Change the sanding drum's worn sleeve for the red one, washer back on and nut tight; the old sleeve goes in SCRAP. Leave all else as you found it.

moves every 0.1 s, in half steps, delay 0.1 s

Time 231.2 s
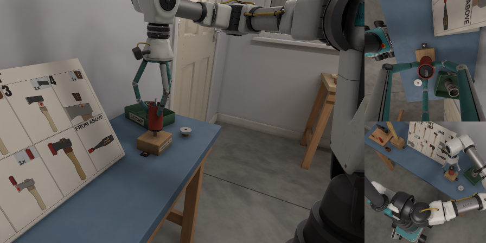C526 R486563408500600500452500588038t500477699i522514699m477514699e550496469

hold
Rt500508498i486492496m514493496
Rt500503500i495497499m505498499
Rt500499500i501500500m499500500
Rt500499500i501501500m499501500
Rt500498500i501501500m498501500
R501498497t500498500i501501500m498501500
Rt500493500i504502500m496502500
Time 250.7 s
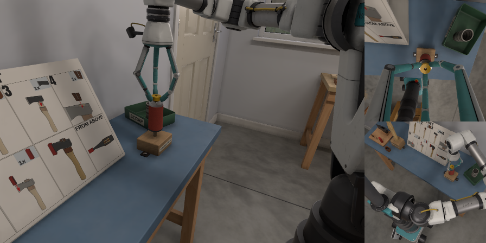C526 R486552409500600499589500546024t500482699i517509698m484509699e550491469

R501498497502648499500
R501498497502648499500e505498502
R501498497502648499500
R502498499500648500500t500509498i487494496m511492496
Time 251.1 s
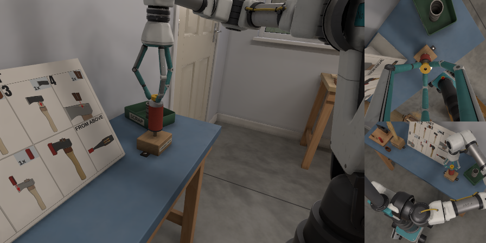C526 R486552409500600500594500467024t500482699i517509698m484509699e550491469

R502498499500648500500
R502498499500648500500
R501498497500648500500e505498502
R503498497500648500500
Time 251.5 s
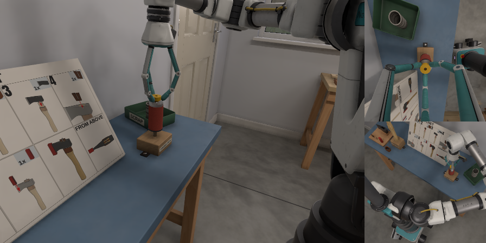C526 R486553409500600500540500408024t500482699i517509698m483509699e550491469

R503498497500648500500
R503498497500648500500
R503498497499642498500
R503498497499604498500
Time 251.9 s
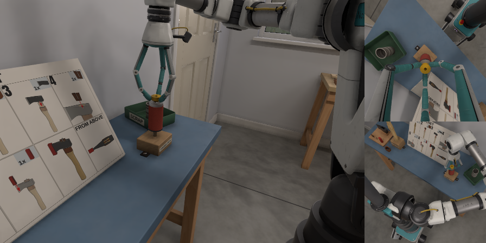C526 R486553409500600500461500408024t500482699i516509698m483509699e550491469

Re505496502
R501498497500522500500
hold
hold
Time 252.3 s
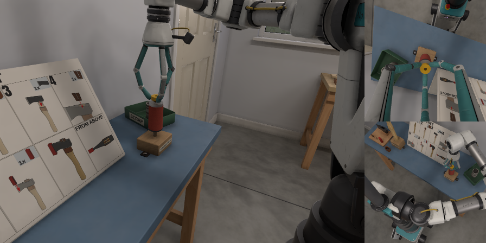C526 R486553409500600500439500421024t500482699i516509698m483509699e550490469

hold
R501498497500498500500t500505499i494497498m507496498
R501498497500488500500t500499500i499500500m500500501
R501498497500450500500i501500500m499500500
R501496497500406500500t500498500i501501500m499501500
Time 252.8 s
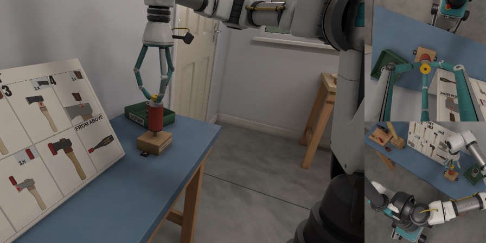C526 R486552409500600499444500417027t500480699i517510699m482509700e550490469

R501496497500372500500t500498500i502501500m499501499
R501496497501356502500t500497500i503501500m498502500
R501498496501352502500t500497500i503501500m497502500e502500499
R501498496501352502500t500497500
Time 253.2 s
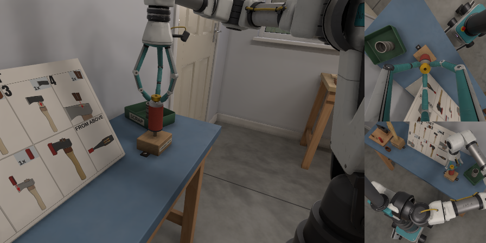C526 R486552409500600499515499401033t500477699i520511699m480511699e550491469

R501498497501352502500t500497500i502501500
R501498497500350500500m499501500
R501498497500350500500
R501496497500350500500e503498501
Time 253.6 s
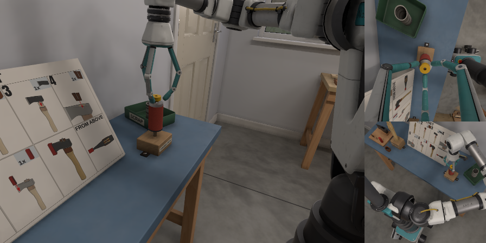C526 R486552409500600499583499444038t500474699i522512699m478512699e550491469

R501496497501350502500
R501498497501350502500
R501498497501350502500
R501498497500352500500
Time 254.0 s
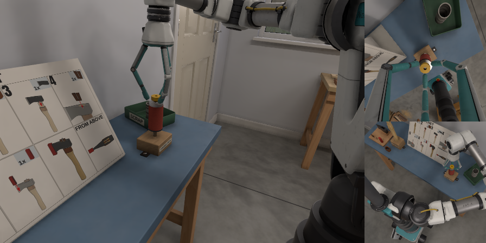C526 R486552409500600500597500523038t500474699i522512699m478512699e550491469

R501498497500352500500
R501498497500352500500e505498502
R501498497500350500500
R501498497501350502500
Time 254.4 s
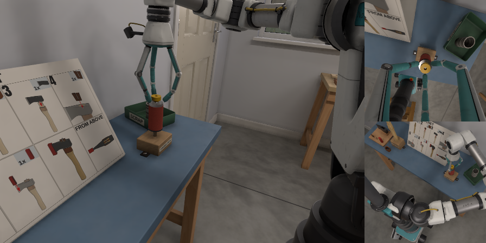C526 R486553409500600500549500587038t500474699i522512699m478512699e550491469

R501496497501350502500
R501496497500350500500
R501496497500350500500
R501498497500352500500e505500502
